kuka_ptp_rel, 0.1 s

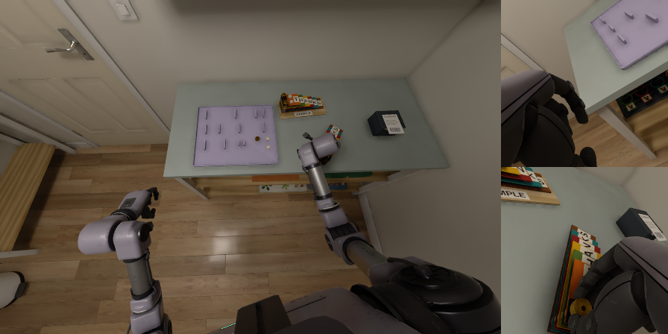R joints 6 13 99 -20 -89 64, 462 -434 77, 1 1 -100, 41 -91 -1, 16, tips 15 30 123, 22 61 125, 5 63 125, -12 42 56, -28 39 51. L joints -7 17 133 17 -87 4, 410 299 147, 0 0 -100, -99 15 0, 15, tips 15 -25 109, 23 -67 109, 5 -43 74, -11 -40 66, -27 -38 59. Torso joints 557. Base. Head -17 69. Camera 213 -16 784, 35 -11 -93, -29 -96 0

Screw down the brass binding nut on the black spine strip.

R: PTP_REL {A1 2.20, A2 -0.95, A3 -2.98, A4 -1.99, A5 -3.33, A6 5.90}
R: GRIP(1.7)
L: PTP_REL {A1 -0.04, A2 0.05, A3 0.02, A4 0.02, A5 0.01, A6 0.03}
L: GRIP(15.2)
